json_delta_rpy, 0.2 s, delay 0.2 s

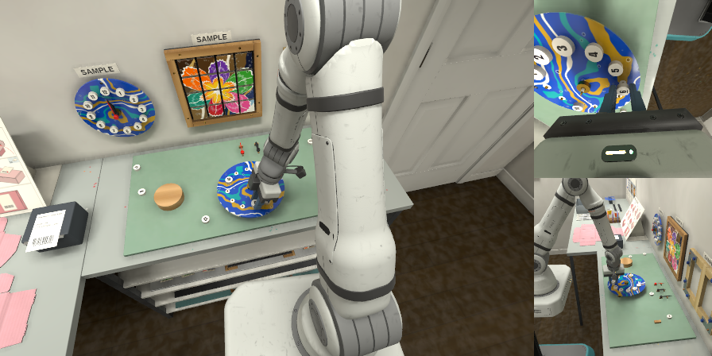R 413 123 73, -4 30 -95, -99 -14 0, 23. Base. Head -7 53. Camera -3 141 748, 59 -7 -80, -12 -99 0

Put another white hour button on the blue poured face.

{"arm": {"position": {"x": -0.2, "y": -0.1, "z": -5.2}, "grip": 0.00}}
